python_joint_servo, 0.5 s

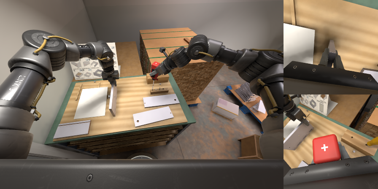R joints 89 32 -86 98 -53 -9 100, 632 -78 1106, 39 53 -75, 80 -60 0, 42. L joints 98 14 -126 65 -62 21 -30, 643 219 975, 1 0 -100, 11 -99 0, 16. Torso joints 825. Base. Head 0 52. Camera 126 0 1514, 61 0 -79, 0 -100 0
right.servo_j([1.553, 0.560, -1.498, 1.716, -0.923, -0.151, 1.740])
right.gripper.move(0.042)
left.servo_j([1.716, 0.244, -2.197, 1.130, -1.074, 0.368, -0.523])
left.gripper.move(0.016)
torso.move(0.825)
base.move(0.000, 0.000, 0.000)
head.move(0.000, 0.909)

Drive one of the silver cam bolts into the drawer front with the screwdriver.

right.servo_j([1.547, 0.561, -1.499, 1.719, -0.920, -0.157, 1.738])
right.gripper.move(0.032)
left.servo_j([1.716, 0.244, -2.197, 1.128, -1.076, 0.374, -0.524])
left.gripper.move(0.000)
base.move(0.000, 0.000, -0.001)
